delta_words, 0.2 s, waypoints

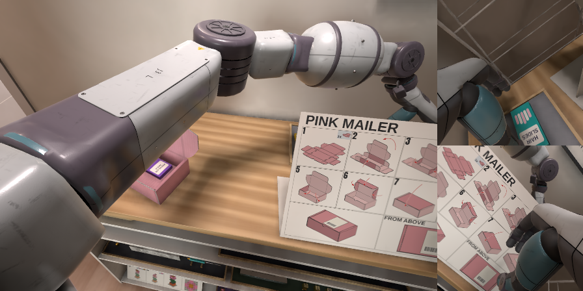R 427 307 171, 20 97 12, 5 -13 99, 51, tips 21 22 153, 30 94 154, 6 94 155. L 540 416 480, 0 100 0, -96 0 27, 113, tips 21 9 153, 29 -125 155, 5 -124 155. Base. Head 38 42. Camera 513, 0 67 74, 100 0 0

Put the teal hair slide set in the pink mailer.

R right 0 open 1t500500500i500500500m500500500 L left 1 down 1 open 1t500500500i500500500m500500500 B500500500
